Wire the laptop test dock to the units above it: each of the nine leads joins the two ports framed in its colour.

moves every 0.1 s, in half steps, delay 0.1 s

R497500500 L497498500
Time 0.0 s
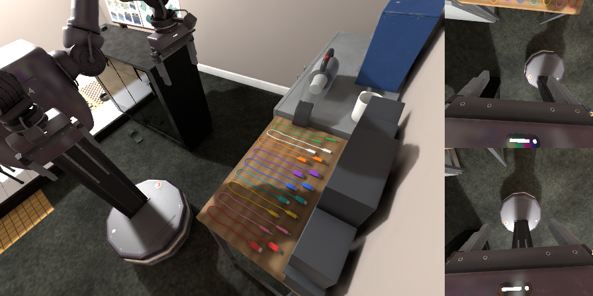C551 R390596329500600500440500420110e326503288 L456586397500600500439500420110e402511452

B503501500
B510504499
B519508499
B529512499
B537515498
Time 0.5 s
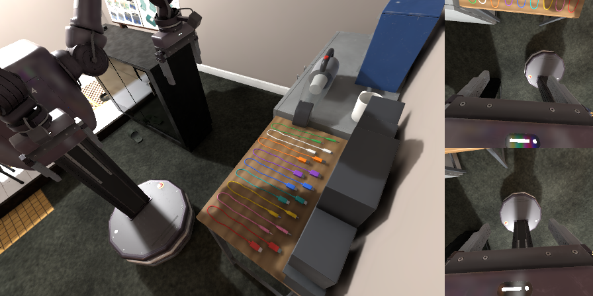C551 R395596328500600500439500420110e330503287 L461585396500600500439500421110e407511450

R504500498 L504502498 B543517498
B547518498
R496498499 B549519497
B549520497
B548519497
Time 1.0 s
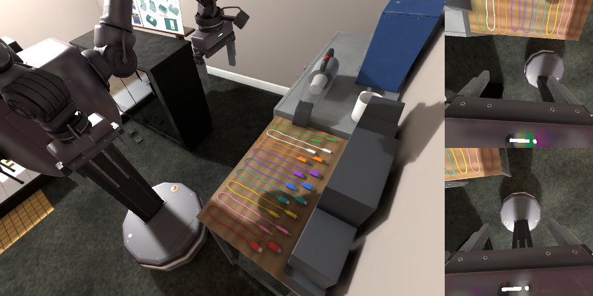C551 R422596319499600500439500421110e355503280 L488586387500600500438500421110e433511443

B545518498
B540516498
B533513498
B525510499
B516506500
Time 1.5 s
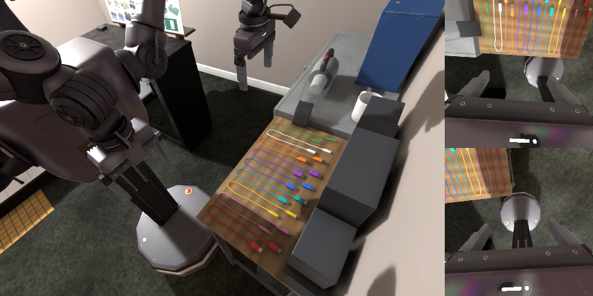C551 R445596312499600500438499422110e378503272 L512586379499600500438500422110e457511435

hold
hold
hold
hold
hold
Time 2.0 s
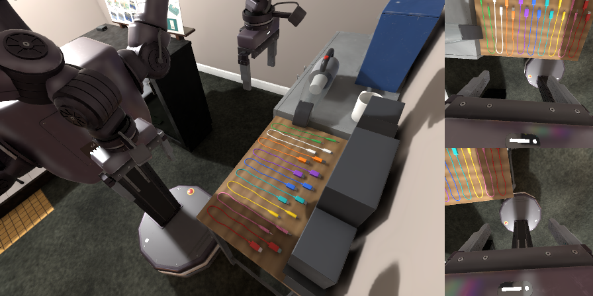C551 R446596312500600500438500421110e382503271 L513585379500600500438500422110e461511434

hold
hold
hold
hold
R496496499 L496496499
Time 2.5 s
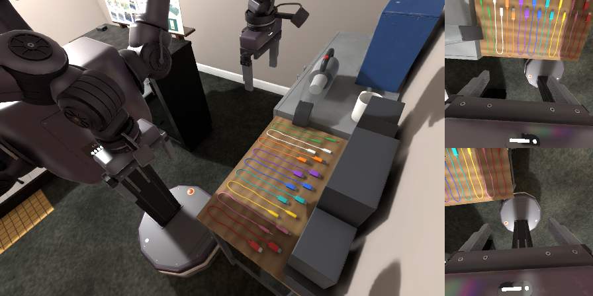C551 R447596311499600500438500421110e382503271 L514586378500600500438500422110e462511434

R498490499e504490501 L498490499e505490496
R498480499e504478501 L498478499e504478498
R497470500e504468501 L497468500e504468498
R497460500e502462501 L496458502e502460497
R496448499e499458502 L496448499e499454494
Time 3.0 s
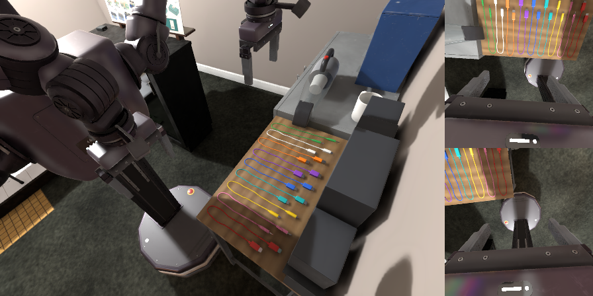C551 R447591311499600500438500421110e382499271 L514580378499600500438500422110e462507434

R496448499e499458502 L496446499e500454493
R497456500e502460501 L496454499e501458496
R497460500e503460502 L497460500e502460497
R497460500e502460501 L497460500e504460498
R497462500e504460501 L497462500e504460498
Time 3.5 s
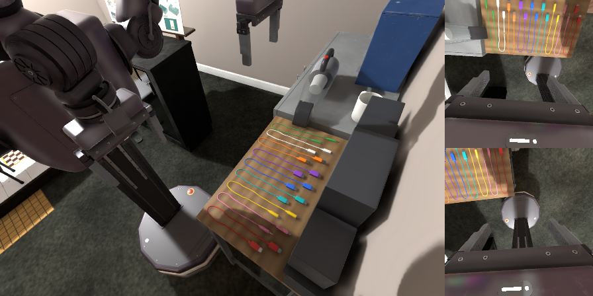C551 R447578311499600500438500422110e381487272 L514567378500600500438500422110e461495433

R496460499e504460501 L496460499e504460498
R496458499e503460500 L496458499e504458498
R496458499e503460500 L496456499e502458497
R498460499e503460502 L497458500e502458497
R498460499e503460502 L497458500e505460496
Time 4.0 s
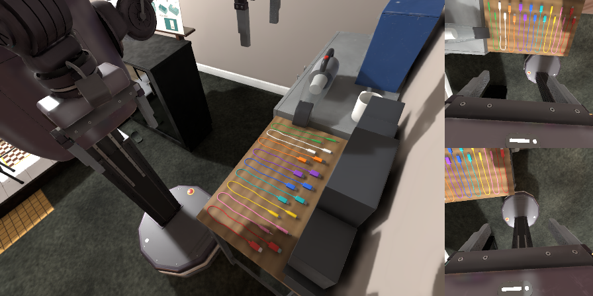C551 R447567311499600500438500421110e381476271 L514556378500600500438500422110e461483433

R497458500e502460501 L497458500e505460496
R496458499e503460500 L496458499e502458497
R496458499e503460500 L496458499e502458497
R496460499e504460501 L496460499e504460498
R496462499e504460501 L496462499e507460497
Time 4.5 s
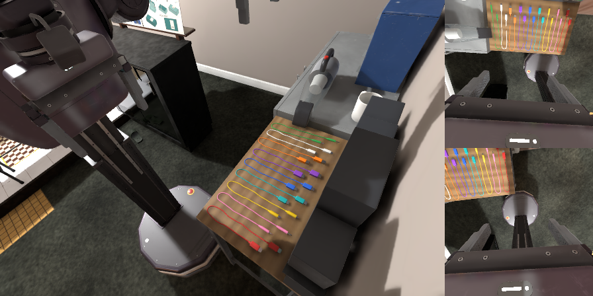C551 R447555311499600500438500421110e381464271 L514544378500600500438500422110e461472433

R497470500e508462499 L497468500e507462500
R497480500e510472500 L497478500e507472500
R497490500
L497496498
hold
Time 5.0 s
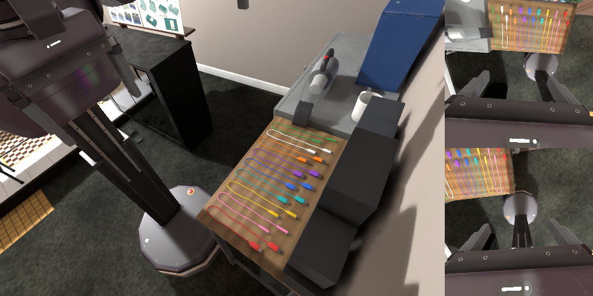C551 R447550311499600500438500421110e382456271 L514539378500600500438500422110e462464434

hold
hold
R496498499
L497500500
L500506503
L505514503500502497500
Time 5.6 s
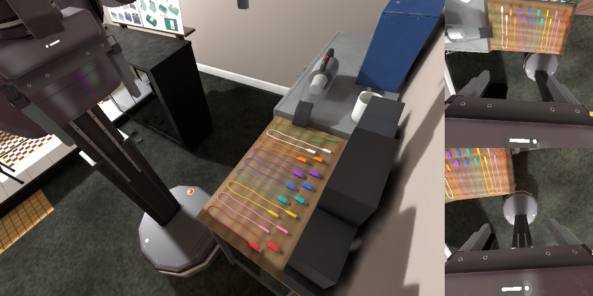C551 R447549311499600500438500421110e382456271 L514539378500600500438500422110e462464434

L510524502e524518512
L513536502498504496500e535530517
L518546503498504496500e536536518
L519556501496504495500e538542519
L518564498496506492500e542552524
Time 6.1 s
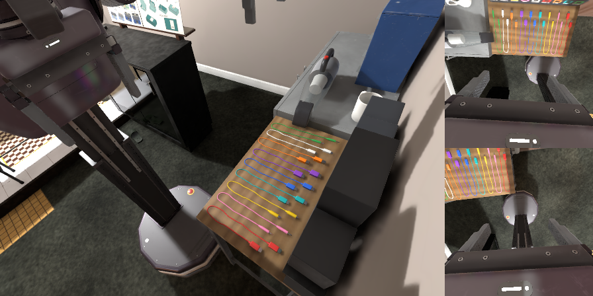C551 R447549311499600500438500421110e382456271 L518547379502600499436500423110e468470438

L517570497496506492500e544560524
L515576493494504491500e543570523
L511582488494504491500e541578521
L505586482492504490500e539586520
L499586477491504489500e533592519
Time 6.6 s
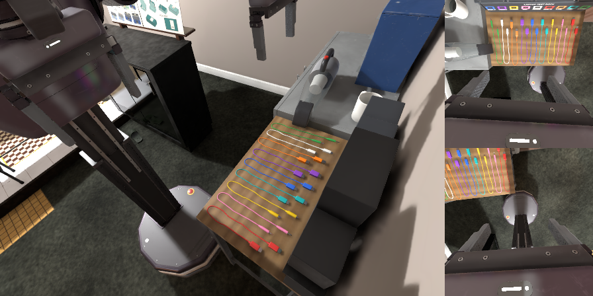C551 R447549311499600500438500421110e382456271 L524569378509599494432501426110e479488445

L494584474491502489500e527600517
L489580470491500489500e521602512
Re503500502 L482576466491500489500e514600508
Re505500503 L476570464489500488500e505600503
Re507500505 L472562463489498488500e497600500
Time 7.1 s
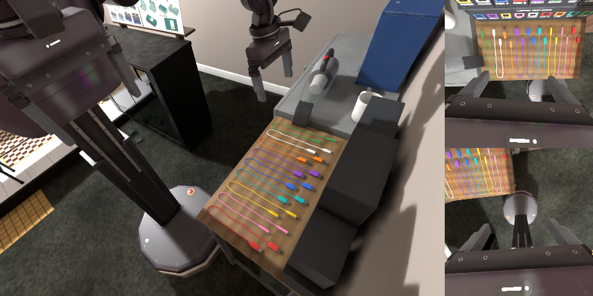C551 R447549311499600500438500421110e382456271 L523592370518597485431502427110e486516449

L470554462491496489500e493596500
L469546464490494490500e486592492
L469538464490494490500e481586489
L469532468491494491500e478578490
L471522472493494493500e478568487
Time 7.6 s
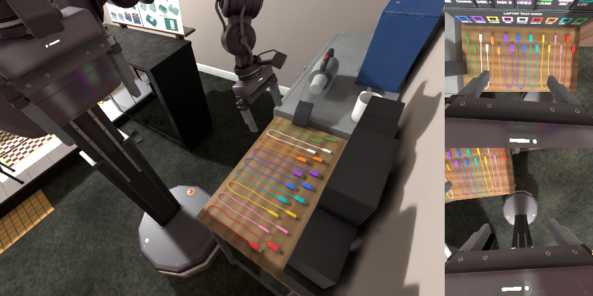C551 R447549311499600500438500421110e382456271 L515608359529593477434501424110e483542448

L473516476495492494500e479560488
L478512480495494494500e479548488
L483508483495496497500e482538490
L486506488497496498500e487528491
L489502492e493518495
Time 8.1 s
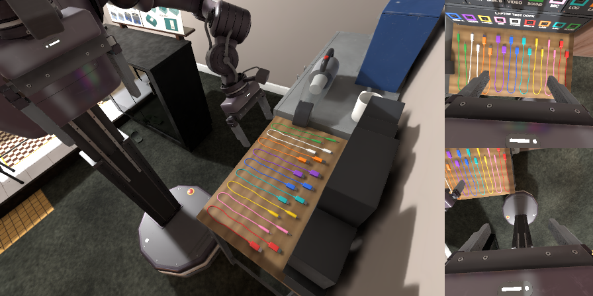C551 R447549311499600500438500421110e382456271 L509612353535590473439500421110e477557445

L492500497498498499500
hold
hold
hold
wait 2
L496496499
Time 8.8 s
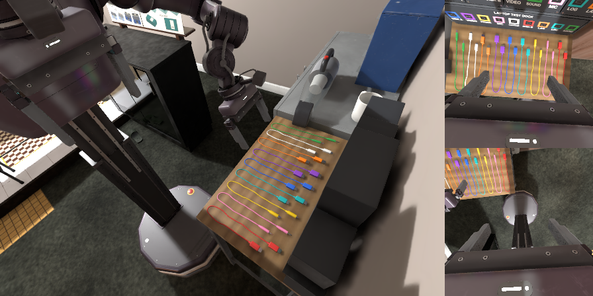C551 R447549311499600500438500421110e382456271 L508613352536589473440500420110e476559445

hold
L496498499
hold
hold
L517516514500500497460
L540534530498498496460
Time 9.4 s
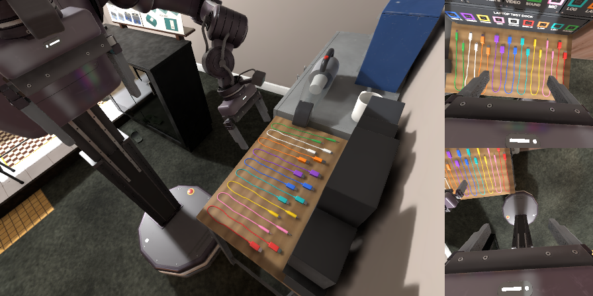C551 R447549311499600500438500422110e382456271 L508613352536589472440500420110e476559445

L558546543496498495460
L570554549494498491500
L575558553495498489500
L575556553495496489460
L574556552494496491460
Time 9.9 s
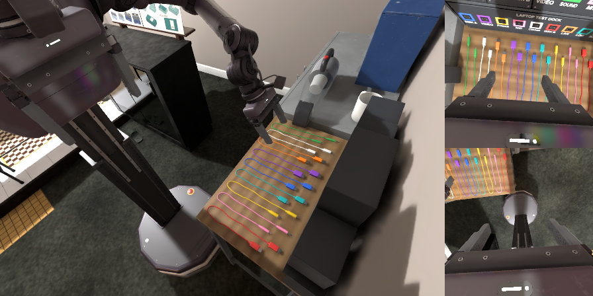C551 R447549312499600500438500421110e382456271 L527628364542586470442500419080e468551454

L572558550494498491460
L572558550494498491460
L572556550494496491460
L572556550494496491461
L572558548496496492500
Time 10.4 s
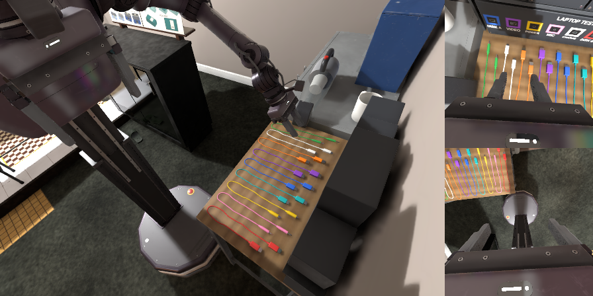C551 R447549311499600500438500421110e382456271 L548644379550580467444500417037e465556453

L566558539496498492500
L558558529496498495500
L542550513498498496500
L526536498
L508518496
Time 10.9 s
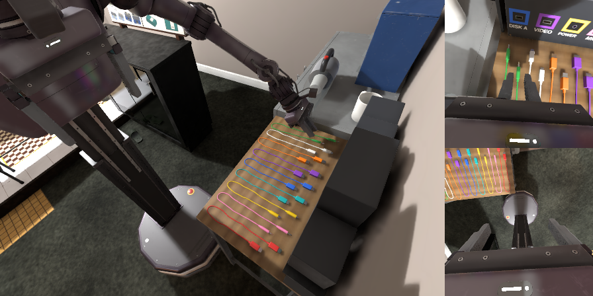C551 R447549311499600500438500421110e382456271 L564660387554577465446500416020e468567443

L500504497
hold
hold
L502504497
L509514491500498500500
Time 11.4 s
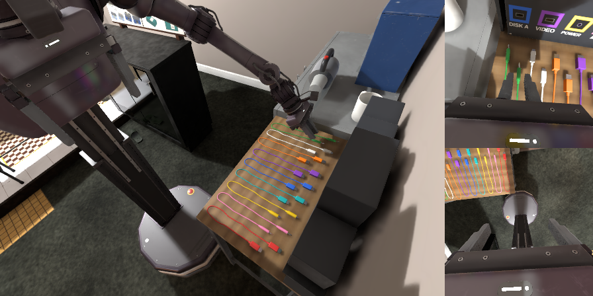C551 R447549311499600500438500421110e382456271 L565662386554576466446501416020e469569440

L510518490
L505518493
L500516497
L497514500
hold
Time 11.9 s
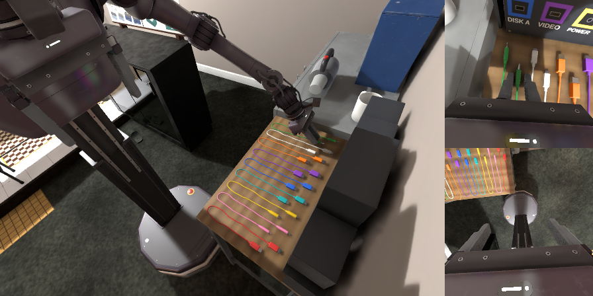C551 R447549311499600500438500422110e382456271 L567668384555577466447500415020e471573435

L497500500
L498498499500500500480
hold
hold
hold
hold
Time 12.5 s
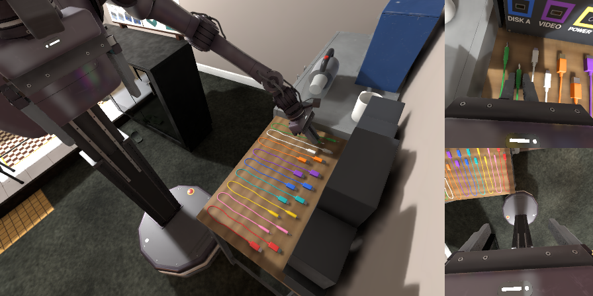C551 R447549311499600500438500421110e382456271 L567668384554577466447500415008e471573435

hold
hold
hold
L484478509
L469454513
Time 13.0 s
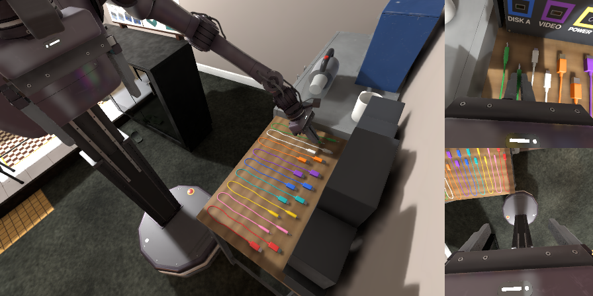C551 R447549311499600500438500422110e382456271 L567668384554577466447500415007e471573434

L457432495e485456556
L446426469500502500500
L431442452
L416466441498504499500
L413480436
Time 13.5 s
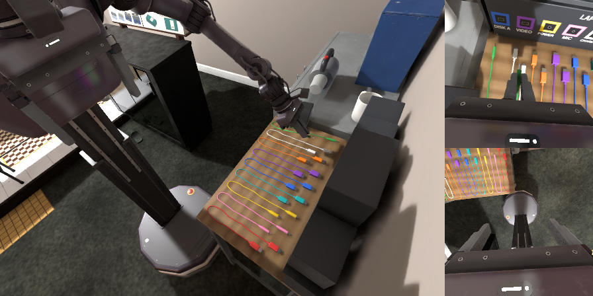C551 R447549311499600500438500421110e382456271 L552652378554577465446500416007e466563448

L413484436500502500500
L412486438500502500500
L409488439
L410488437500502500500e482516495
L412488434500504500500
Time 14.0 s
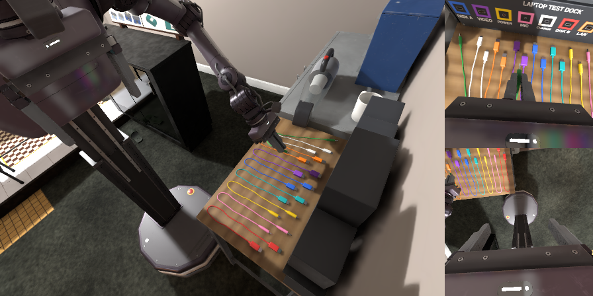C551 R447549311499600500438500421110e382456271 L527648361553577464444500417007e458565450

L423490424
L436496416500502500500
L457502404
L476506395500502500500
L485508392500504500500
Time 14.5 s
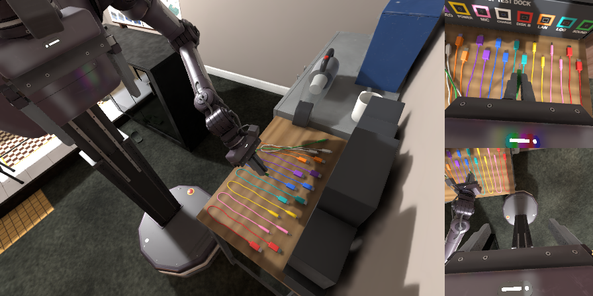C551 R447549311499600500438500421110e382456271 L511648337553577463443500418007e453577441

L490510393
L491510394
L490508395498502499500
L490508395e519526403
L492508397500502500500
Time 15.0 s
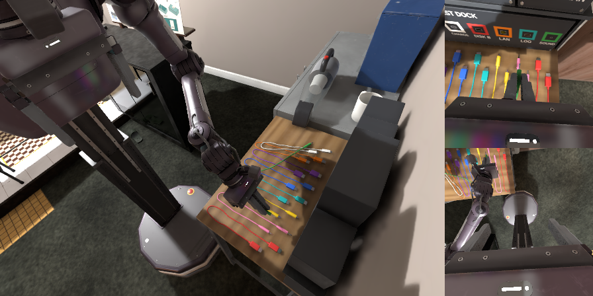C551 R447549311499600500438500421110e382456271 L509651307552576462441500419007e456590415

L501508408
L508506423
L516504445
L519502469
L511500488
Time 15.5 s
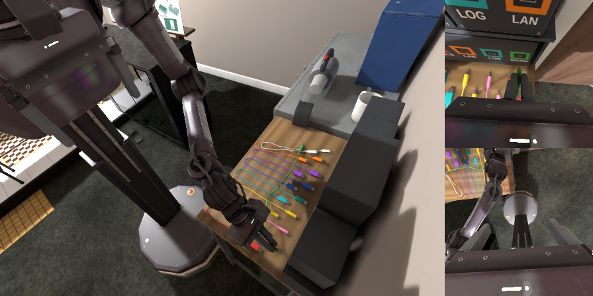C551 R447549311499600500438500422110e382456271 L512653286552577462440500420007e459593392

L502498497
hold
hold
hold
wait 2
L499500504
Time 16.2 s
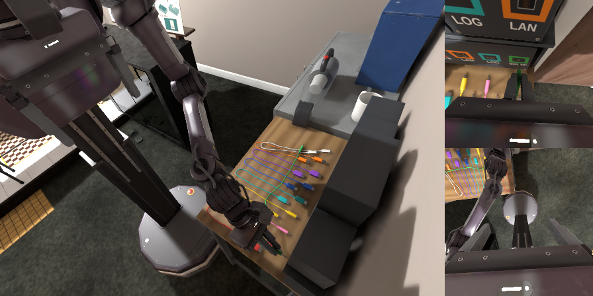C551 R447549311499600500438500421110e382456271 L513654285552577462440500420007e459593390

hold
L499498502
hold
hold
L503498500
L506498499
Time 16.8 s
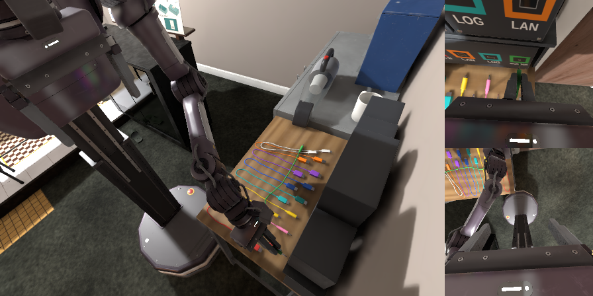C551 R447549311499600500438500421110e382456271 L513654285552577462440500420007e459593390

L507498497
L507496497500498500500
L506496495
L506498495
L510498492
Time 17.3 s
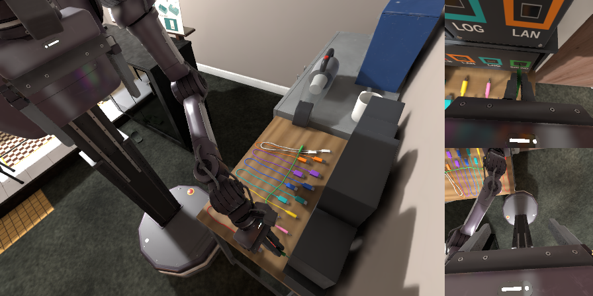C551 R447549311499600500438500421110e382456271 L515654284552577462441500419007e460593389

L514494490
L514494490
L515494489
L519492487
L520492485
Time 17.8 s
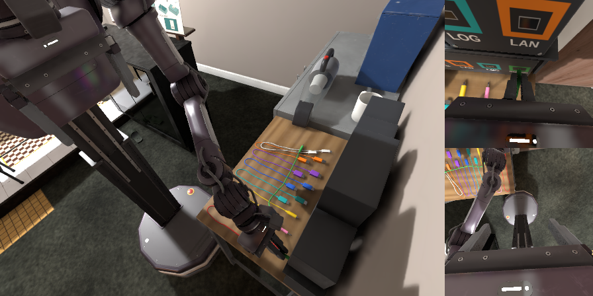C551 R447549311500600500438500421110e382456271 L517654282551578463441500419007e460592386

L518492488
hold
L518492488
hold
L517492490
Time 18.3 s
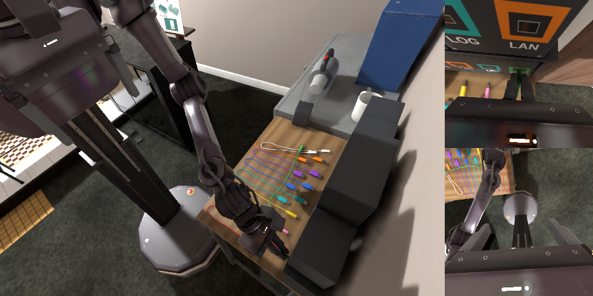C551 R447549311500600500438500421110e382456271 L517654282550578463441501420007e461592384

L509494494
L500494500
L498494503
L497494505
hold
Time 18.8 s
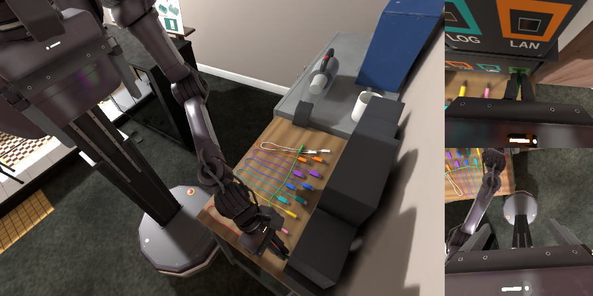C551 R448549310499600500438500422110e382456271 L517654282551577462441500419007e460592386

hold
hold
hold
L499496502500500500511
hold
L499496502
